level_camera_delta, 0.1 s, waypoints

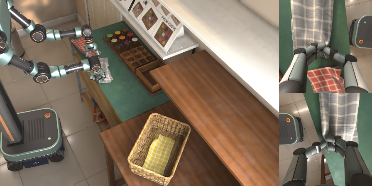R -243 1466 1383, -1 95 32, 96 -8 26, 0, tips 0 -5 138, 12 9 142, -12 11 142. L -290 1467 1569, 14 97 -21, -96 9 -26, 0, tips 0 4 137, 12 -7 141, -12 -9 142. Base. Camera 1484, 2 76 65, 100 -3 0

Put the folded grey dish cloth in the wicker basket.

R504500500500500499500t500513495i500487496m500485496 L502501501500500498500t500494500i500506499m500508498 B499500500
